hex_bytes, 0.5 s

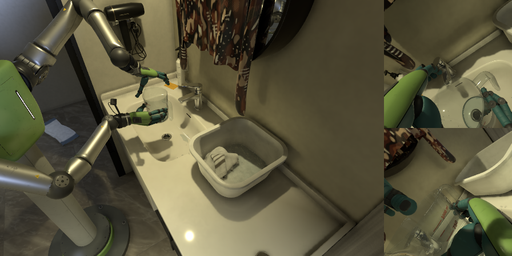R -193 642 860, 48 11 87, 88 -2 -48, 96, tips 15 -13 123, 21 110 123, 4 106 125, -13 104 122, -28 99 105. L -192 558 871, 2 100 3, -80 3 -60, 96, tips 15 33 109, 21 -126 109, 4 -128 110, -13 -128 107, -30 -123 86. Camera 1653, -1 67 74, 100 2 0

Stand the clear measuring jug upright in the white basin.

8008008008008008000D87F18008008008008008008008008037F480880080080080F80A962800800800000800800800800800800800800800800800800800800800
